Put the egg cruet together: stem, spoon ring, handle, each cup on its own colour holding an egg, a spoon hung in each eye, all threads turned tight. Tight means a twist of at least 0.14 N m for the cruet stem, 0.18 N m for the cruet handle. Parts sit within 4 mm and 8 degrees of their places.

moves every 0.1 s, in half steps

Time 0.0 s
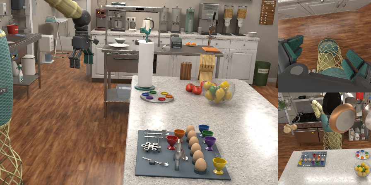C516 R435592669501600500460500408112e362480589

hold
R499490498
R499476498
R497472480
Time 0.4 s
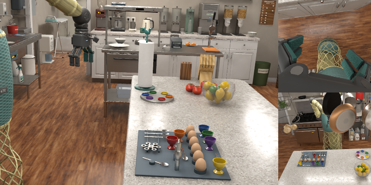C516 R434588668501600500460500408112e361480589

R495482453
R494490426e477496440
R491496406e475498426
R492498395e469500422
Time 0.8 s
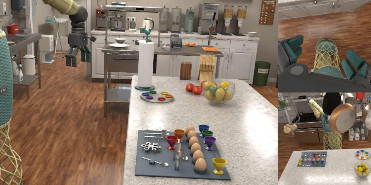C516 R433587651501600500460501408112e356478577

R490500396e466502425
R488500398e464504426
R490500398e462506426
R491500393e461508429
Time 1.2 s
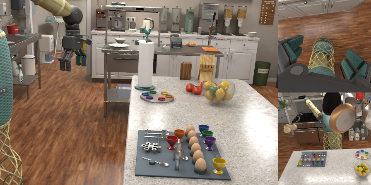C516 R431587628501600501461501408112e348479560

R490498396e460510431
R490498398e458512434
R490500398e456514435
R490500398e458516438
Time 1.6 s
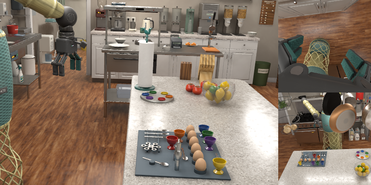C516 R429587606501600501461501408112e339482544

R491498400e458518440
R493498418e467516452
R495500442
R498500471
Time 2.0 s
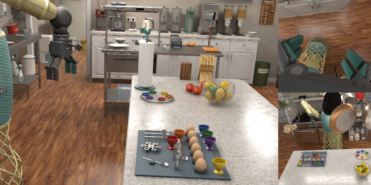C516 R427587589501600501460501408112e331486533

hold
hold
hold
R500500500
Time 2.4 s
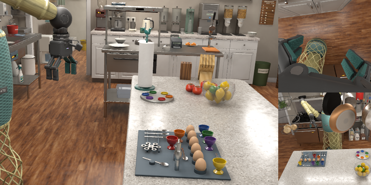C516 R427587589501600500460500408112e330486532

B500500502
B500500508
B500500517
B500500525
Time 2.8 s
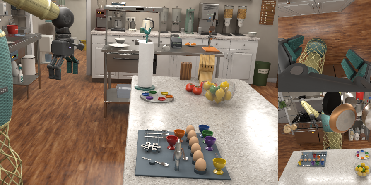C516 R429587593501600500464500407112e333486533

R501500504 B500500533
B500500540
B500500547
B500500554
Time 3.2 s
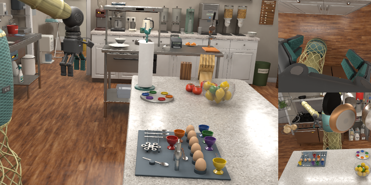C516 R437587610501600500476500403112e348486538

R501500504 B500500560
B500500566
B500500570
B500500575
